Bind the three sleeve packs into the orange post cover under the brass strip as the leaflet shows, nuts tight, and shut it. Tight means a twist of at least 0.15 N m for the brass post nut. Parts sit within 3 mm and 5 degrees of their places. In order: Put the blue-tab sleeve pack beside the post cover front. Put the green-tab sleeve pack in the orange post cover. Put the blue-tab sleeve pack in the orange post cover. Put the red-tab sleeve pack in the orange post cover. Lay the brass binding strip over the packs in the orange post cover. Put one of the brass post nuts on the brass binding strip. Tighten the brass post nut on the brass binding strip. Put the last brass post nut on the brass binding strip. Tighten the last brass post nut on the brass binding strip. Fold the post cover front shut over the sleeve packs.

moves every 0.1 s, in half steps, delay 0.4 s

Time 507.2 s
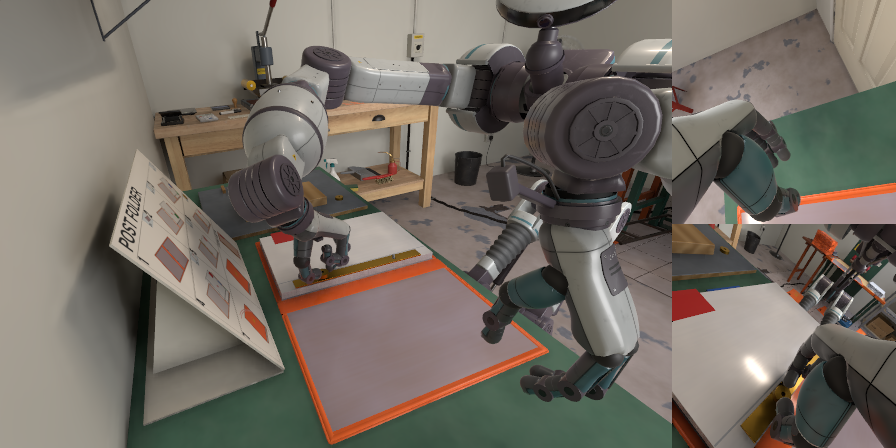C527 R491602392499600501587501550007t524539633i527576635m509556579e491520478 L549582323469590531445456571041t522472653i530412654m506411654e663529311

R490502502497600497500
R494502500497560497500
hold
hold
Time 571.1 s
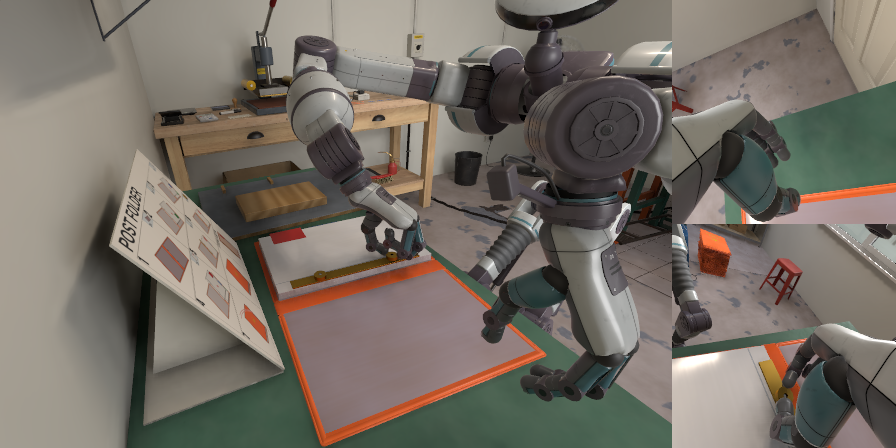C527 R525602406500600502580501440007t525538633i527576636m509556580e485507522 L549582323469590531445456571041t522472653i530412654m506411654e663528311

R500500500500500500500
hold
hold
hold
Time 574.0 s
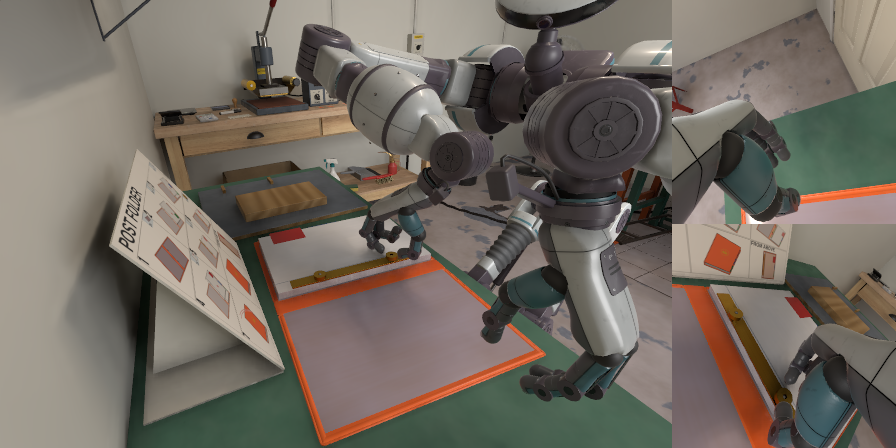C527 R525601408501600501407500538015t524533633i526583636m509555592e491505485 L549582323469590531445456571041t522472653i530412654m506411654e663529311

R501500502496472500500
hold
R499500498
Rt500501500i500498500
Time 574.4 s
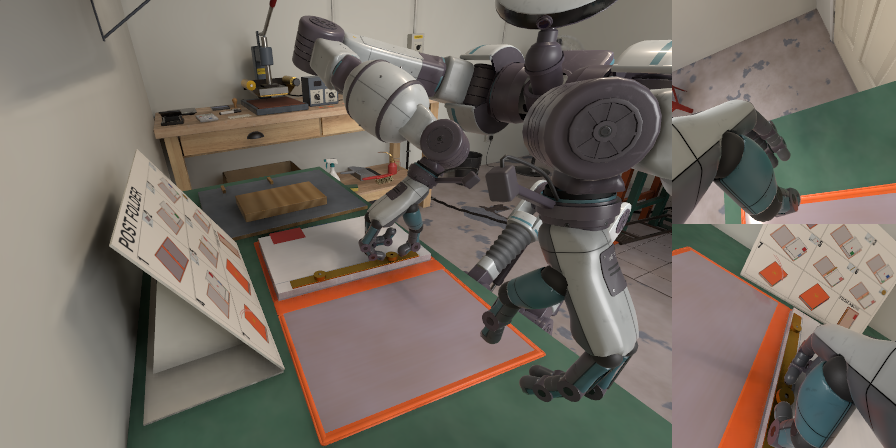C527 R524603408499600502408500461015t524533633i526583636m509555592e488502504 L549582323469590531445456571041t522472653i530412654m506411654e663529311

R497500499500502500500t499504500i500495500
R497500497i500495500e504494492
R497500497500504500500t500504500i501495500
R497500499500506500500t501498500i501495500
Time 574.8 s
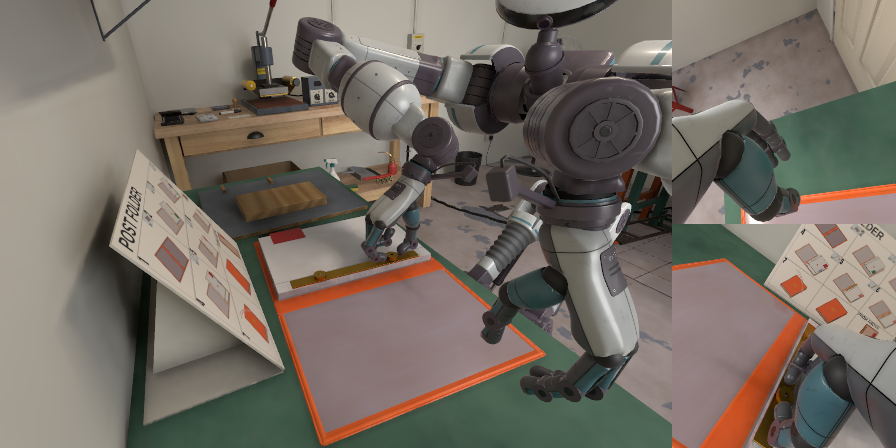C527 R525603407500600500410500456015t525533633i526583636m509555592e487502506 L549582322469590531445456571041t522472653i530412654m506411654e663529311

R497500499500506500500t501498500i501495500
R499500498500510500500i500495500
R500500500500518500500t500500499i500499499
R503502501500530500500t500504498i500497498m500500499
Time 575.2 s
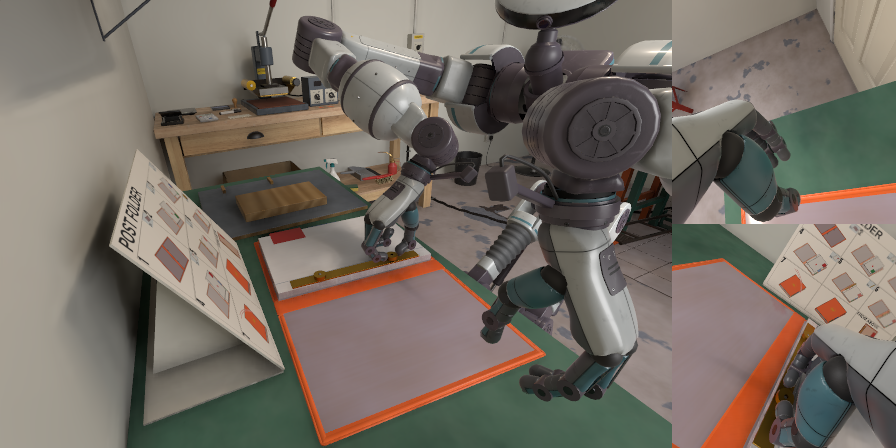C527 R524602407500600500409500458010t524536634i527577636m509555592e488502505 L549582323469590531445456571041t522472653i530412654m506411654e663529311

R503502501499562498500m500500497e512504434
R504502500501594497500t500504499m500500496
R504502499502610499500t501504499i501496499m500500496e523516395
R506504498504614500500i501495498m500500497e523512406
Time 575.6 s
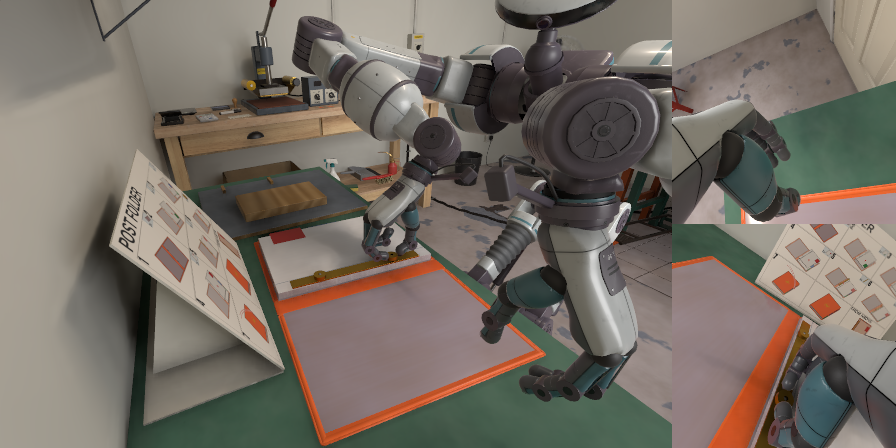C527 R524602407500600500405500468010t524534633i527573635m509555592e488502501 L549582323469590531445456571041t522472653i530412654m506411654e663529311

R506502498504616500500i501494497m500500497
R505504496504616499500t501504499i501493497e511532445
R503504497504614499500t501504498i501492496m500500498
R505504496504614499500t501505498m500500498
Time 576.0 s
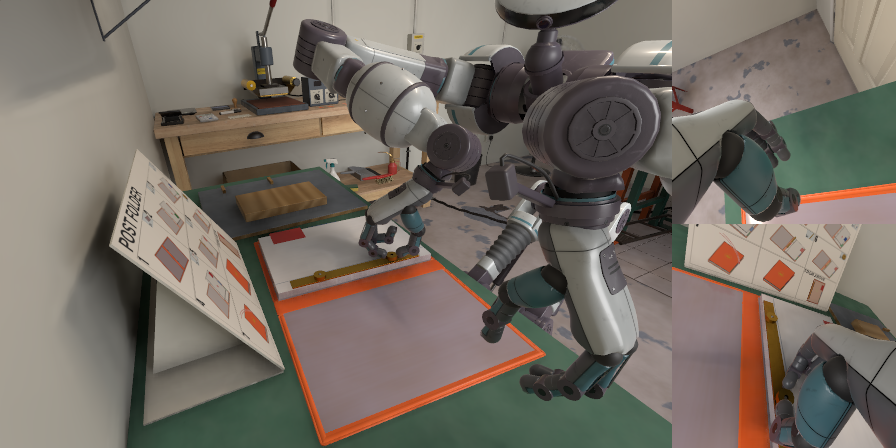C527 R525602407501600498406501533008t524536633i527574636m509555588e492505483 L549582323469590531445456571041t522472653i530412654m506411654e663529311

R502504495502614499500i502491496e494534496
R502504495501614497500t501506498i502490496m500500498
R500504494501614497500i502490495e484524532
R498504494501614497500t500507497i501489495m500500498
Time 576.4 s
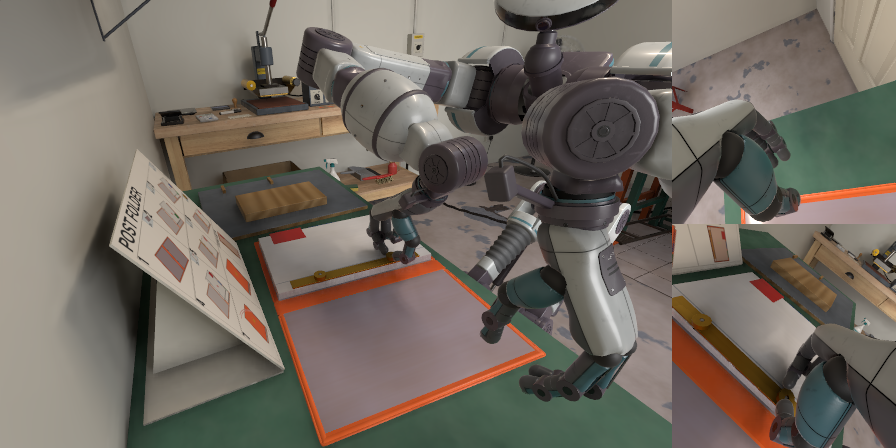C527 R525602408500600499461501592008t524537633i527575636m509555585e493512476 L549582323469590531445456571041t522472653i530412654m506411654e663529311

R498504494499616498500e476518567
R496504495499616496500t500508497i502488494m500500498
R494504496499614496500e476504596
R494504496499614498500t501509496m500501498
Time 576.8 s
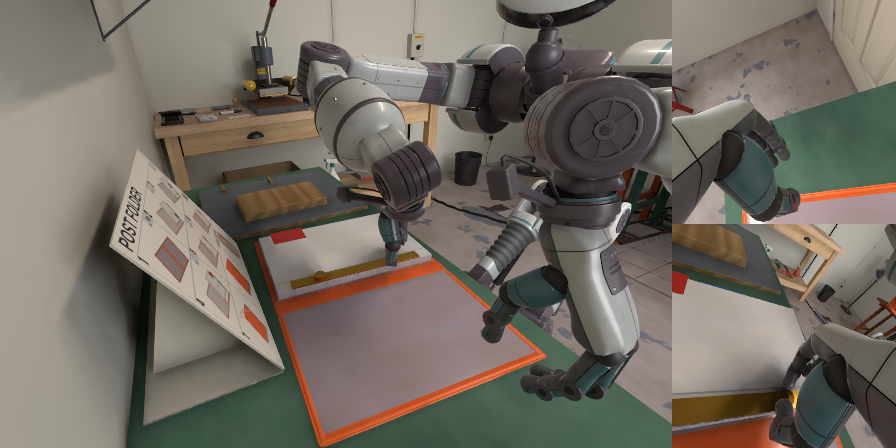C527 R526602407499600500541500591008t525537633i527574636m509555583e490516482 L549582323469590531445456571041t522472653i530412654m506411654e663528311

R492504496497616499500
R493502498497616497500t501510496i503487493e489484615
R492502501497612497500
R492502501497606497500
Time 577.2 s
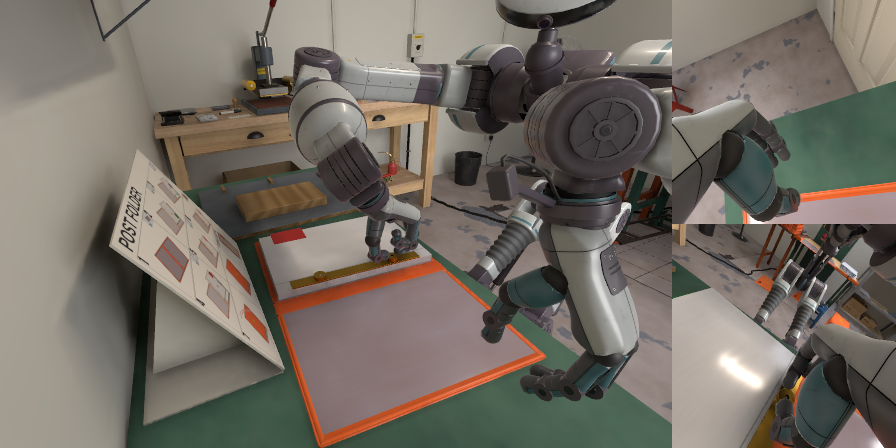C527 R526602406499600501595501532008t524537633i527575636m509555581e485517500 L549582323469590531445456571041t522472653i530412654m506411654e663529311

R494502502495570498500
R495502504496528500500
hold
hold
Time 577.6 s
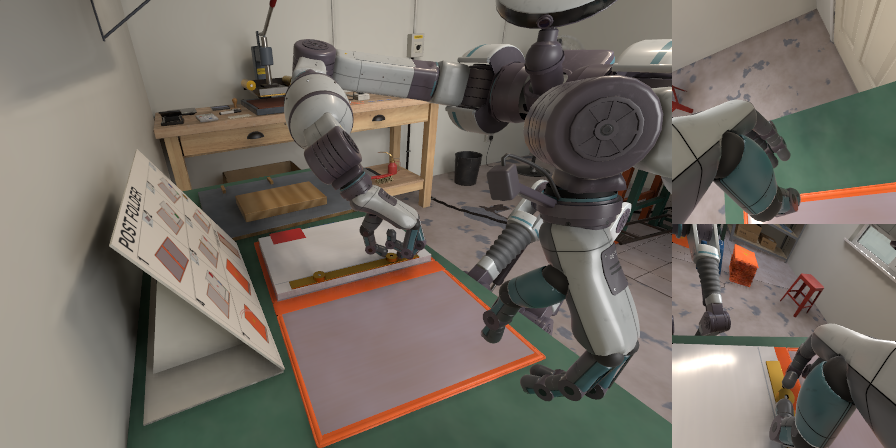C527 R526602406499600502588501453008t524537633i528575636m509556580e485510520 L549582323469590531445456571041t522472653i530412654m506411654e663528311

R500500500500500500500
hold
hold
hold
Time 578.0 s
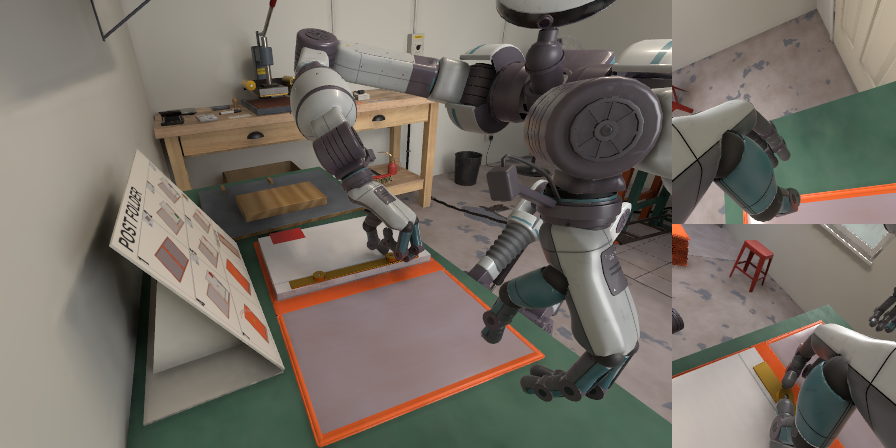C527 R525602406500600501576501435008t524537633i528575636m509556580e485508523 L549582322469590531445456571041t522472653i530412654m506411654e663528311

R496502501498498501500t501509497i501488494m500500499
R496502501497496499500t500504498i500494497
R496500501499490498500t500499500i501500500m500500501
R496500501500478500500i501501500m500500501
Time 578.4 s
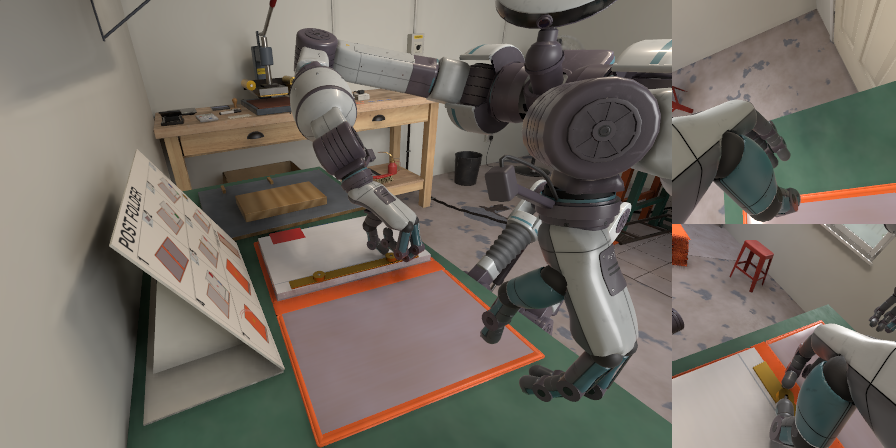C527 R526602406500600501576501435008t524537633i528574636m509556580e485508523 L549582323469590531445456571041t522472653i530412654m506411654e663528311

R498498501501442502500t500498500
R500496500501406502500t500498500i500501499
R502494499500388500500t500497500i500501499
R503494497502384499500t500495500i499505499m500499502e508516388
